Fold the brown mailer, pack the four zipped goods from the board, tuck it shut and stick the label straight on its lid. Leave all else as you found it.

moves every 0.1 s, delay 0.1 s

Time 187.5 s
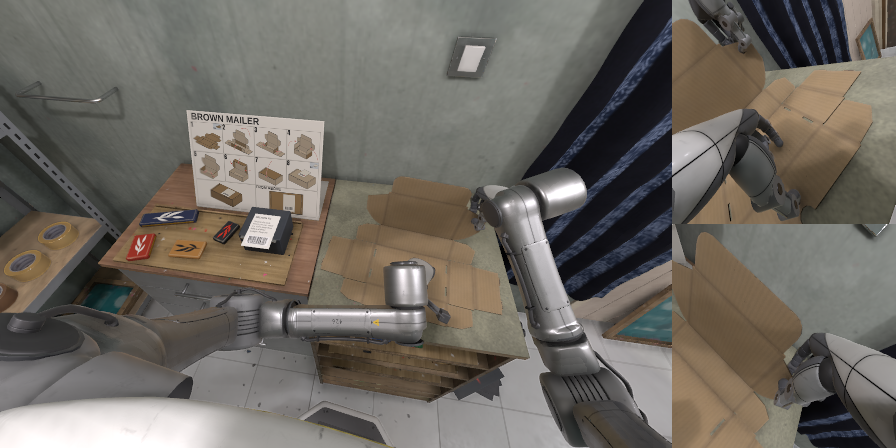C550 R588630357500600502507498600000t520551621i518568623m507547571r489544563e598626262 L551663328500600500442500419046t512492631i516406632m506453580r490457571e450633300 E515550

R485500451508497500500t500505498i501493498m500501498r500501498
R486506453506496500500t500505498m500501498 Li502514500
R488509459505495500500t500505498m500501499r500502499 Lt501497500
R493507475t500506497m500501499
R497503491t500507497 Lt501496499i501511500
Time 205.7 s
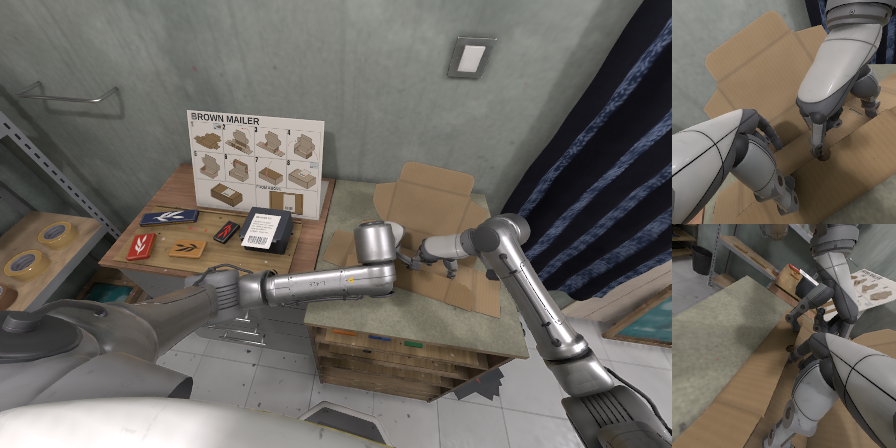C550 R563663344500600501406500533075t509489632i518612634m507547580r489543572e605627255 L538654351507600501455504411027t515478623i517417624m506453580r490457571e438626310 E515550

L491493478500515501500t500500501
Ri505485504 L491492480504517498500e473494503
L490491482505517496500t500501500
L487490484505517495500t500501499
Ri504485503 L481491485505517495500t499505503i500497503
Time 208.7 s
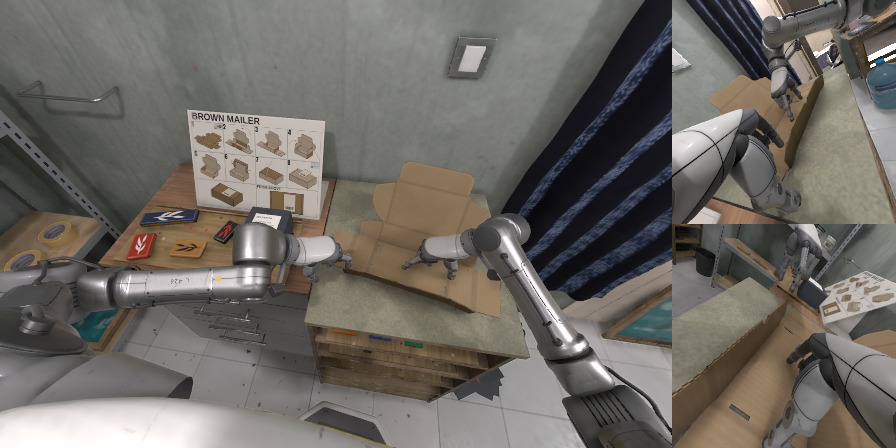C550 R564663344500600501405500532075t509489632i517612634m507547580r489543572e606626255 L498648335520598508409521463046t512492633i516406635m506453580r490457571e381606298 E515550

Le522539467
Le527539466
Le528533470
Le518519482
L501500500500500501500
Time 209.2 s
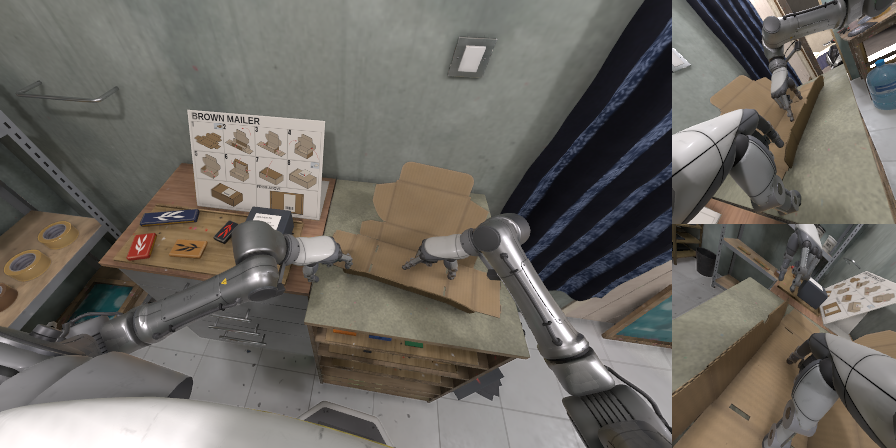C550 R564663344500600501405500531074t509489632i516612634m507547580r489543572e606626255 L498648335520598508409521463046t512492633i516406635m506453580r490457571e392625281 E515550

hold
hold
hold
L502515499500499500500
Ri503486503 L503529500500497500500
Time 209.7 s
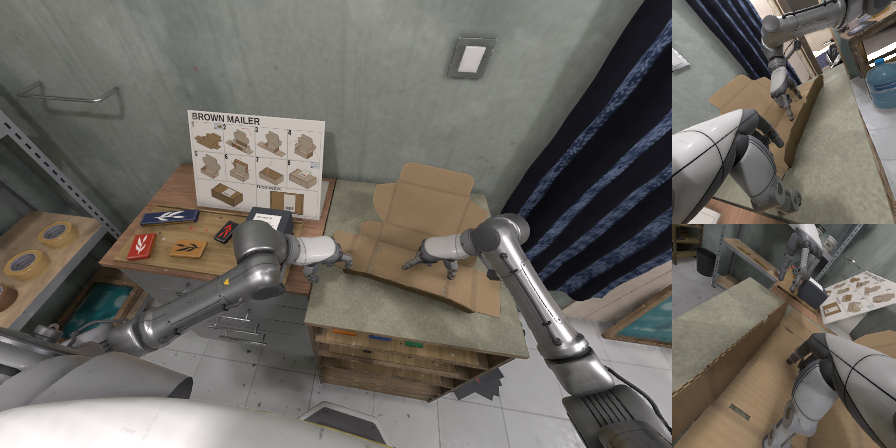C550 R564663344500600501405500531074t509489632i516612634m507547580r489543572e606626255 L498648335519598508409521463046t512492633i516406635m506453580r490457571e394627279 E515550

L504528505
L506518512500498502500
L508507518499499503500
L510499521499499503500
L514495521499500504500i500499500
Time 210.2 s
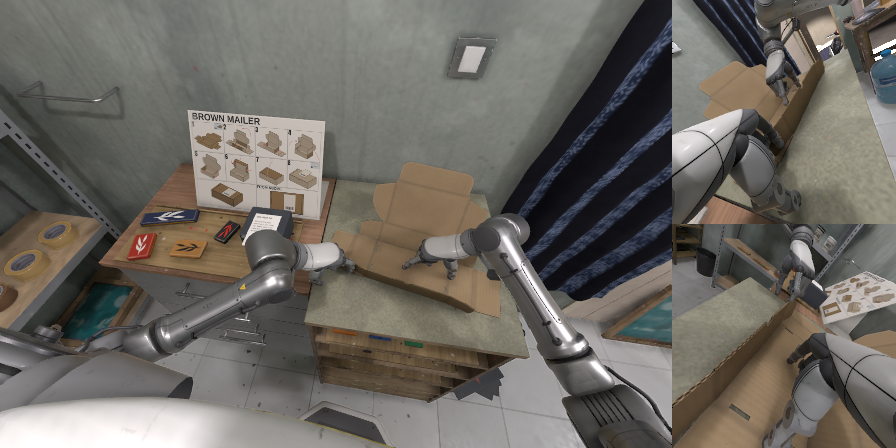C550 R564663344500600501405500531075t509489632i516612634m507547580r489543572e606626255 L500659340517598507410518460046t512492633i516407635m506453580r490457571e399630279 E515550

L518495517498500505500
L522496512497500505500i500498500
L525496507498500505500
L526497501498500505500i500497500
L525498496498499505500e530506511
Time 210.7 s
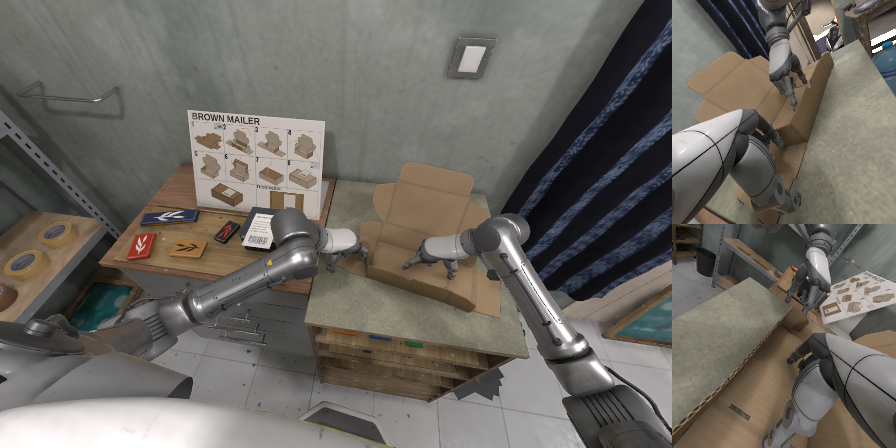C550 R564663344500600501405500531075t509489632i516612634m507547580r489543572e606626255 L510657347509600504409509460046t512492633i516407635m506453580r490457571e410630293 E515550

L523499490499500504500
L521501485
L516503482
L512504481
Ri504486504 L507504485i500499499
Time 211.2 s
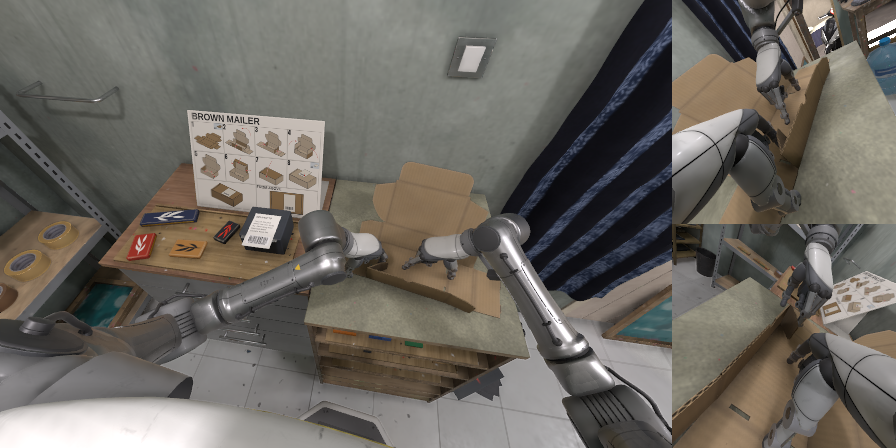C550 R563663344500600501405500531075t509489632i516612634m507547580r489543572e606626255 L521657341503600502409504459047t512492633i516406635m506453580r490457571e422634293 E515550

L504504489
L502504491499500500500
L501503494
L494496511i500500501
L485491528
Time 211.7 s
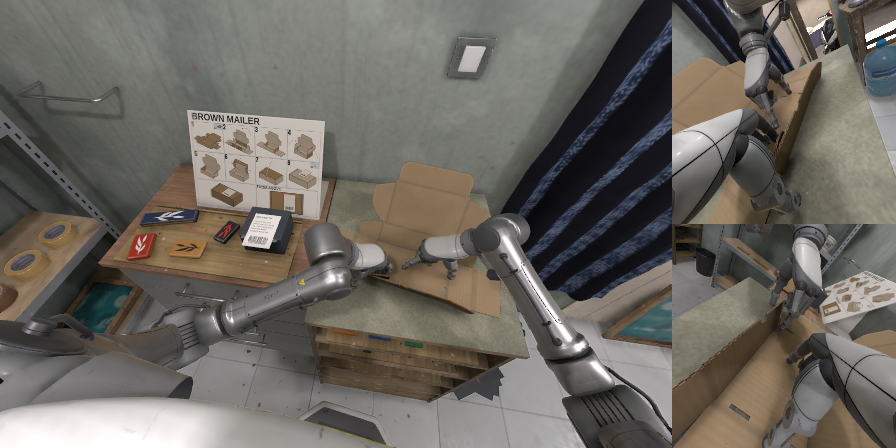C550 R563663344500600501405500532074t509489632i517612634m507547580r489543572e606626255 L523659336503600501409504459047t512492633i516405634m506453580r490457571e423635291 E515550

L473493531
L466498523i500502500
L476500512
hold
Ri503486503 L500500501
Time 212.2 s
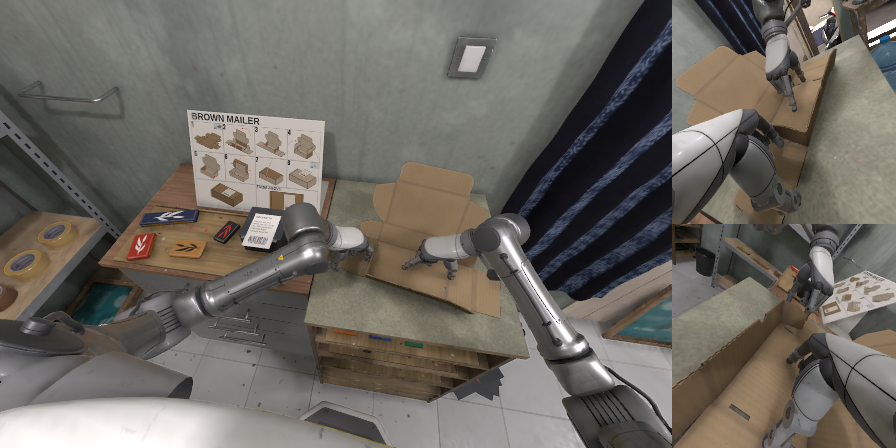C550 R564663344500600501405500532074t509489632i517612634m507547580r489543572e606626255 L511657348503600501409504460046t512492633i516406635m506453580r490457571e413629296 E515550

hold
hold
L497498516498500497500
L492497539495501493500
L489496554492501491500
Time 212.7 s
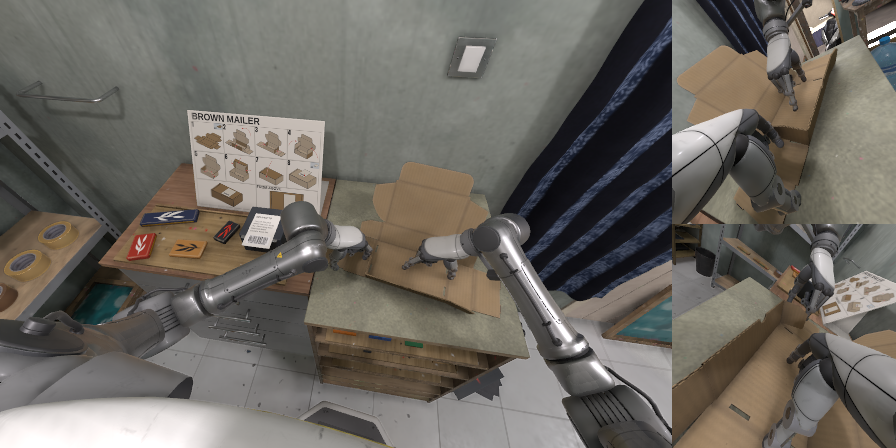C550 R563663344500600501405500532074t509489632i517612634m507547580r489543572e606626255 L510656350505600500409504459046t512492633i516406635m506453580r490457571e412628297 E515550

L488495558492501490500
L492498555492500491500e509481530
L498504550492500494500e519484530
L510508536494500497500
L520509520496500499500
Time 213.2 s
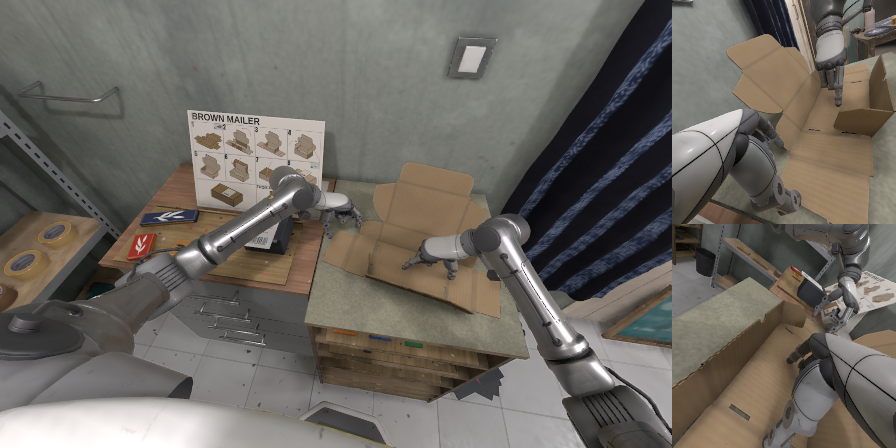C550 R564663344500600501405500532075t509489632i517612634m507547580r489543572e606626255 L507656378519597485409512460046t512492633i516406635m506453580r490457571e415618313 E515550

L519506500499500500500
L511501484503499499500
Ri502486504 L502499475506499498500
L497498472507499499500
L500497471506500502500
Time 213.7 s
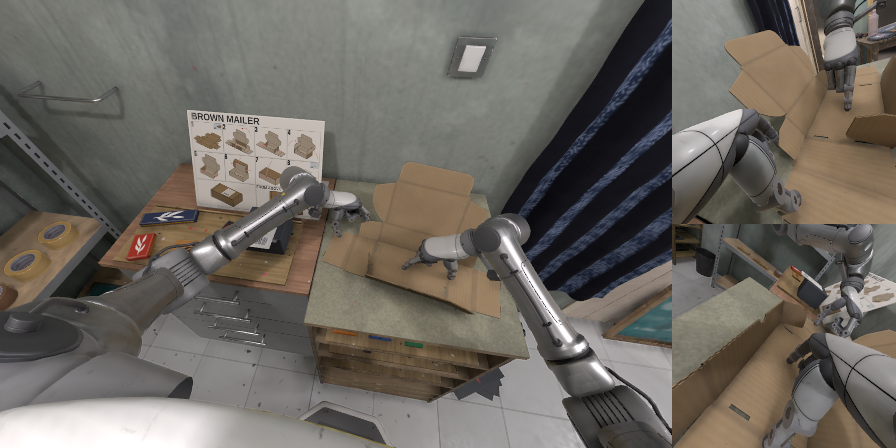C550 R563663343500600501405500532074t509489632i517612634m507547580r489543572e606626255 L513658377522596485410514459046t512492633i515406634m506453580r490457571e419620313 E515550

L506496471505500507500
Ri503486503 L513495474505500509500i502500500
L519495477506499510500i502499500
L524496482506499510500
L527497487505500509500
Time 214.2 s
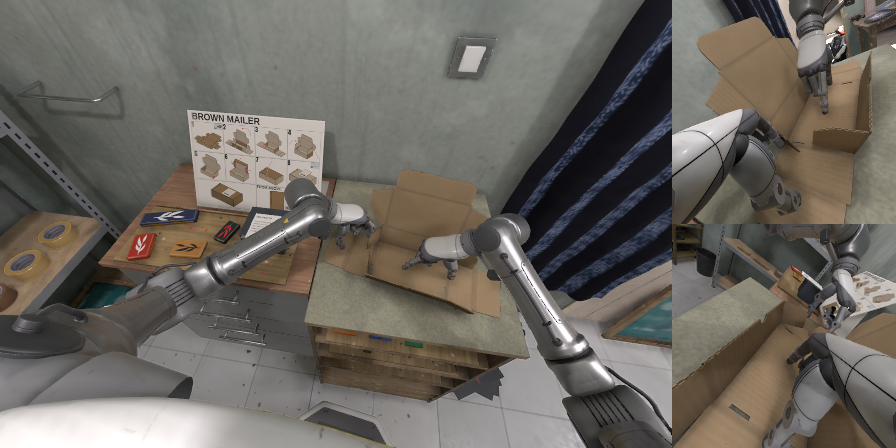C550 R564663344500600501405500531074t509489632i516612634m507547580r489543572e606626255 L516655364512599496409510459046t512492633i516407634m506453580r490457571e418625307 E515550

L528500492503501506500
L527503498i500499500
L522505502
L515505504i500498500
L510505504
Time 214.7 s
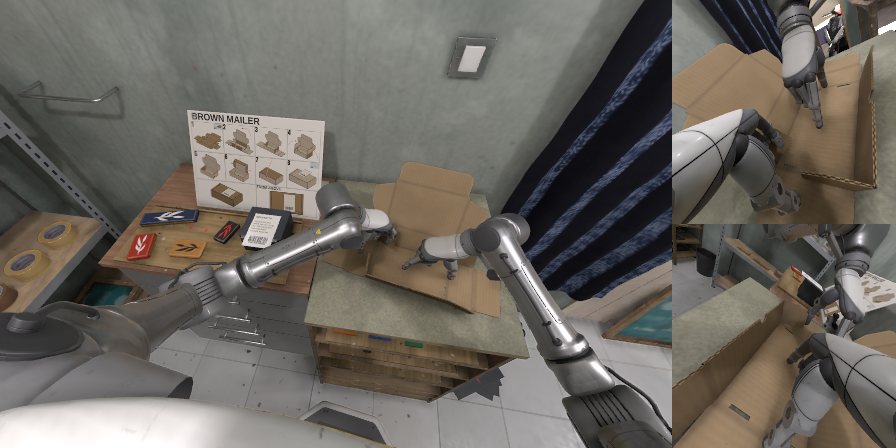C550 R563663344500600501405500531074t509489632i516612634m507547580r489543572e605626255 L530656362503600501409503460046t512492633i517407635m506453580r490457571e432626310 E515550

L508505504i499498500
L497499500
L479490494
L466490496
L462496503t500499500i500501500
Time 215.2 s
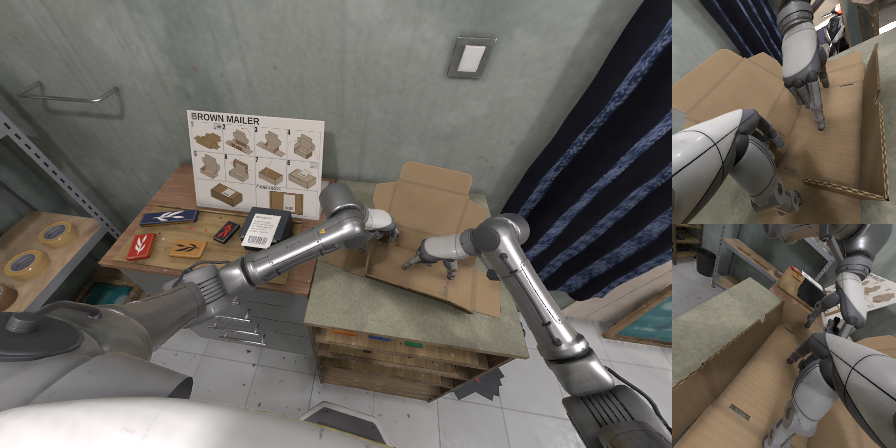C550 R563663344500600501405500531074t509489632i516612634m507547580r489543572e605626255 L528656362503600501409504460047t512492633i516405635m506453580r490457571e430626309 E515550

L466501508500502499500t501496496i500505496
L473502510501506498500t502492493i500509493
L478503509501510496500t502490490i500510490
L480503508501512495500t501491497i501505499m500500499
L480503507501512495500t500502501i500499500m501500500
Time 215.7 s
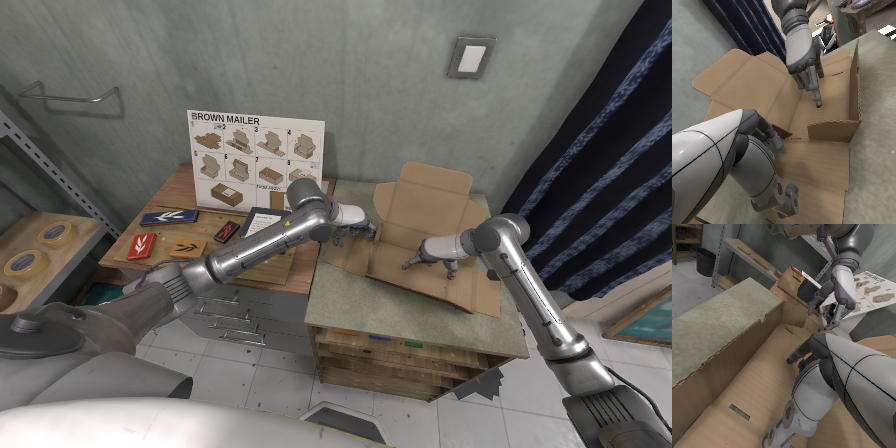C550 R563663344500600501405500531074t509489632i516612634m507547580r489543572e606626255 L513655365507600502406508467034t514484626i516415628m506453580r490457571e414622308 E515550

L481502507501512495500t500501500i500501498m501500500e482487504
L482503506501512495500t500501497i500502495m500500501e485488505
L483503506501512495500t501498496e486488505
L485507504500510495500t500493500i501506499m499500499r500500499
L489512500500505495500t500502502i500500499m500500499r499500500
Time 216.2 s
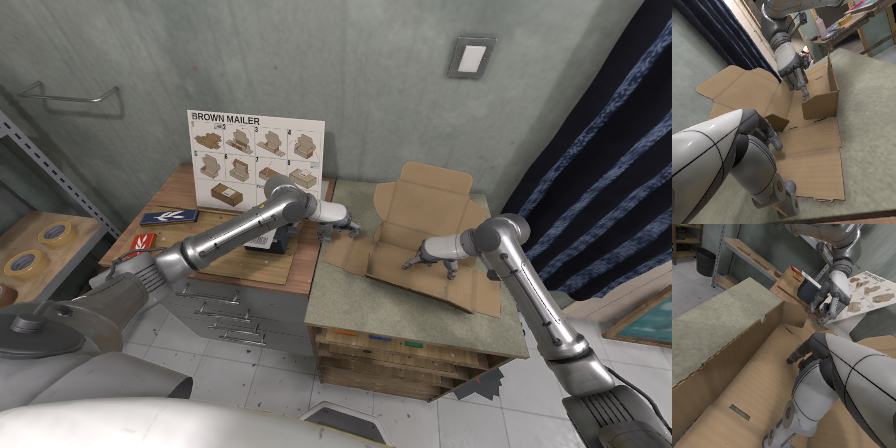C550 R563663344500600501405500531074t509489632i516612634m507547580r489543572e606626255 L503657369517598502402517490031t514482623i517418624m507453581r490457571e404615310 E515550

L494511498500502496500t500500499i500499500
Lm500500501r500500501
hold
hold
hold
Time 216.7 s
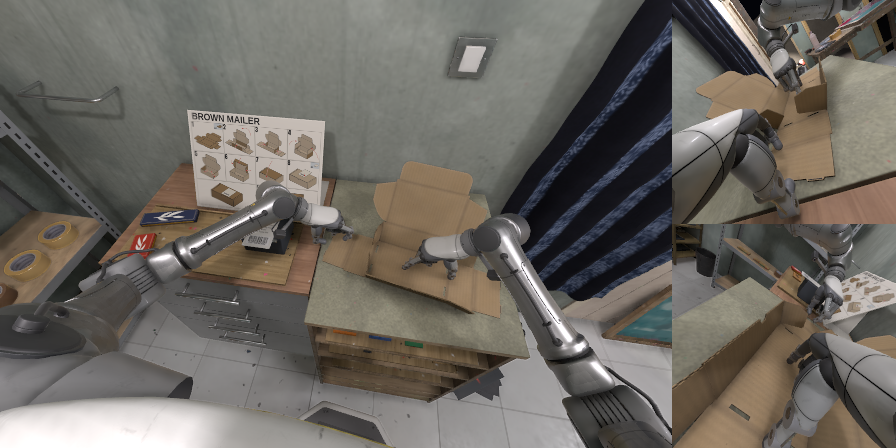C550 R563663344500600501405500531074t509489632i516612634m507547580r489543572e606626255 L500661369523597501403523495030t514481622i517418624m506453581r489457572e402615309 E515550

Ri503486504
hold
L501500499
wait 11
L501504499
L502508499
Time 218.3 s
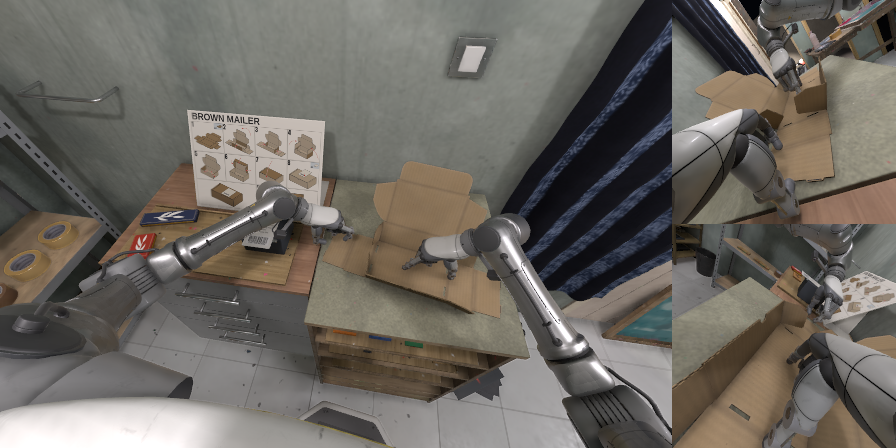C550 R563663344500600501405500531074t509489632i516612634m507547580r489543572e606626255 L500661368523597501403523495030t514481622i517418624m506453581r489457572e402615309 E515550

L502510500
L503509500
L505506498
L507504497
L508503497
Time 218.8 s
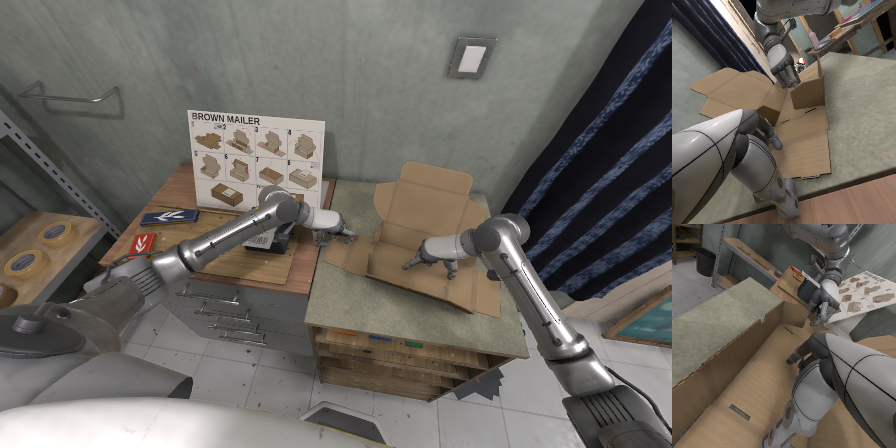C550 R564663344500600501405500531074t509489632i516612634m507547580r489543572e606626255 L501664368522597501403522495030t515481621i517418624m506453581r489457572e404616308 E515550

L508503497
L506503497t500498502
Ri504486503 L505503497
L504500497t501495502
L504497497t501494502
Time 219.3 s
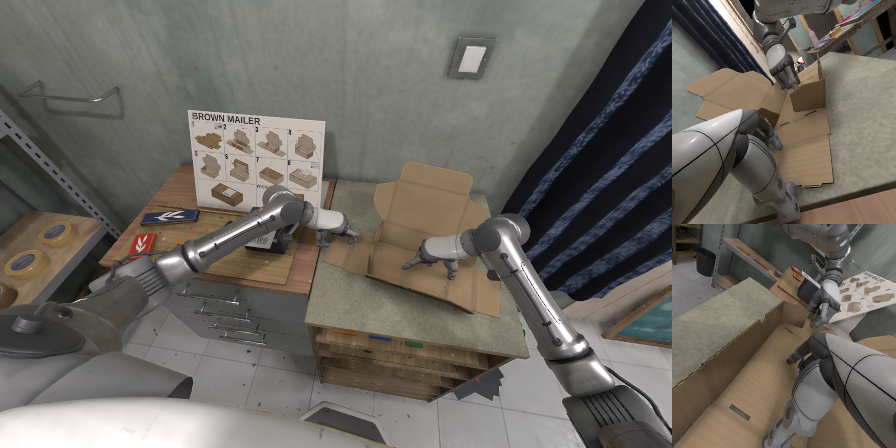C550 R564663344500600501405500531074t509489632i516612634m507547580r489543572e606626255 L503664368522598502403522495034t514485622i517418624m506453581r489457572e405617309 E515550

L504494497t501493501
L504491497500501499500t502491500
L505487497500502500500t502490499
L506485497500503500500t502489498
L508484496500504501500t502488498
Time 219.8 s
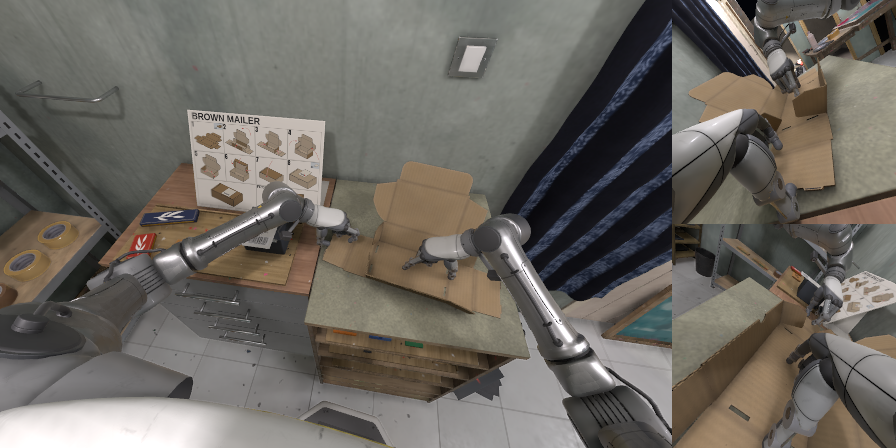C550 R564663344500600501405499532075t509489632i517612634m507547580r489543572e606626255 L504660367522598501402522497035t513486624i517418624m506453581r489457572e404616310 E515550

Ri503486503 L510484495500505501500t502488497
L512485494499506502500t502488497
L513487494499506503500t502488497
Ri502486504 L515488494500507504500
L516489493501507504500
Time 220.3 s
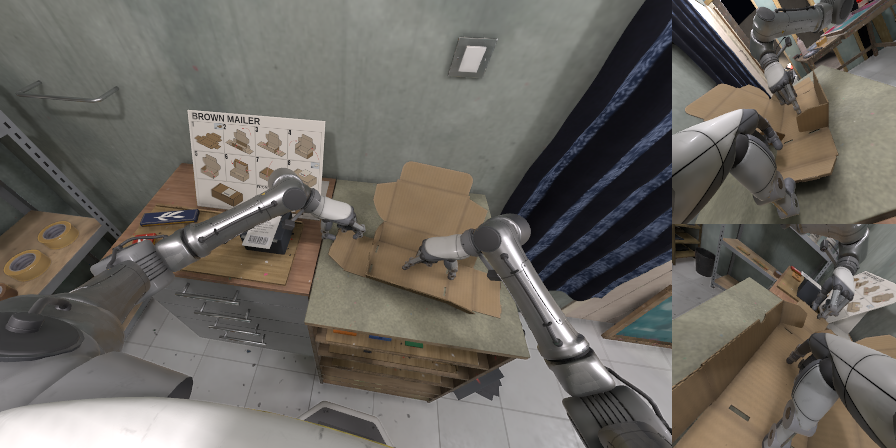C550 R564663344500600501405500532075t509489632i517612634m507547580r489543572e606626255 L507652365518598499402518505028t515480621i517418624m506453581r489457572e406611315 E515550

L517491493501507505500
L517494492500508505500t501497500
L516498492500508505500t500500501
L512501494500507504500t500501501
L497504500499505497500t500502501
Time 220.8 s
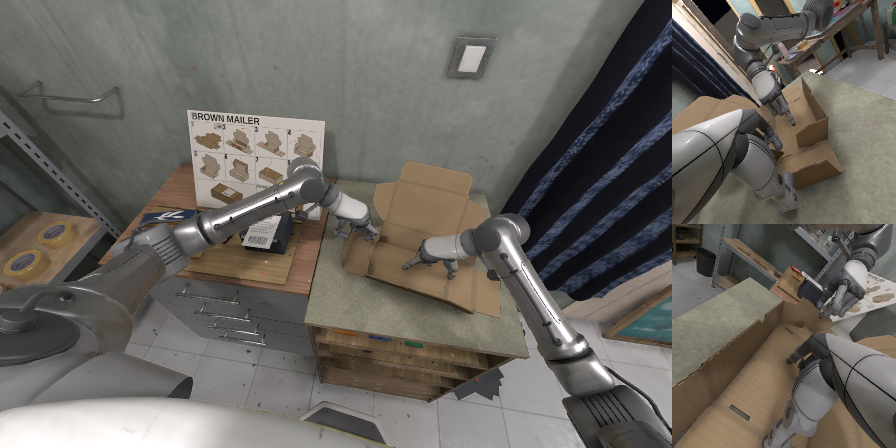C550 R563663344500600501405500531074t509489632i517612634m507547580r489543572e606626255 L514649361509600498402509519023t516475621i517418624m506453581r489457572e413608323 E515550

L481507506498503489500t500502501
L472508509497502485500t500503502
L471509509496502485500t500500502i500501500
L473508509496501486500t500500501i500505500
L473508509496501488500
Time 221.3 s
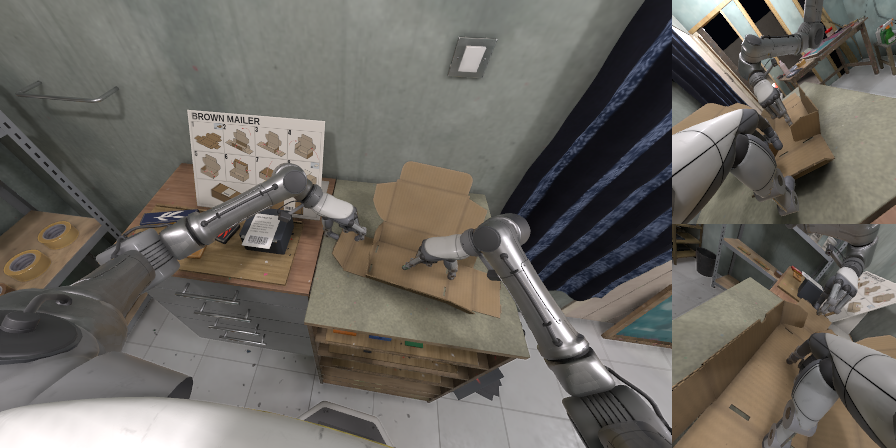C550 R564663344500600501405500531074t509489632i516612634m507547580r489543572e606626255 L507651364526596494407526525027t515479623i517418624m506453581r489456572e407609318 E515550

Ri502486503 L473508509497501490500i500505500
L475507508498501491500
L485505505498501495500t501491498i501507498m500500498r500500498
Lt500499500i500501500m500500499r500500499
L501500500500500500500t500496500i500502500
